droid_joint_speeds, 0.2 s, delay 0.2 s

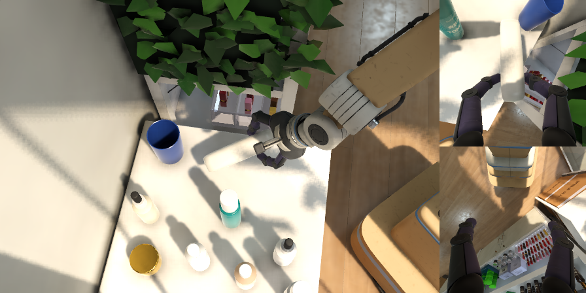R joints 125 -13 -93 93 -77 32 108, 283 23 247, 0 0 -100, 0 100 0, 126, tips 0 -74 146, 0 74 147. L joints 111 -6 129 106 37 -20 -11, 461 510 105, 46 26 -85, 89 -16 43, 36, tips 0 26 145, 0 -27 146. Torso joints 470. Camera 175 745 962, 35 -18 -92, -57 -82 -6

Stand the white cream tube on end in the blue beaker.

[0.00, 0.00, 0.00, 0.00, 0.00, 0.00, 0.00, 0.00, 0.000, 0.000, 0.000, 0.000, 0.000, 0.000, 0.13, 0.12, -0.06, 0.02, 0.17, -0.05, 0.47, 0.83, 0.000, 0.000, 0.000, 0.000, 0.000, 0.000, -0.002]
